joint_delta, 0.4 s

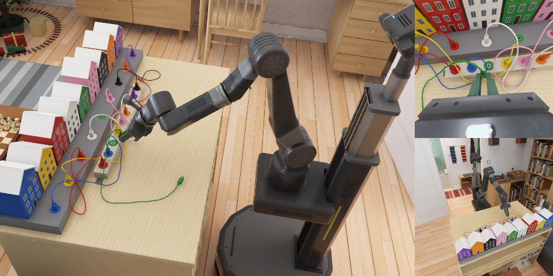R joints -19 31 91 -32 25 46, 665 103 955, 62 -2 -79, -3 -100 0, 12. Torso joints 363. Base. Camera 298 1066 1962, 6 -71 -70, -99 -15 7

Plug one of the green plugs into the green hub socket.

R524558473385481640488 B500500500
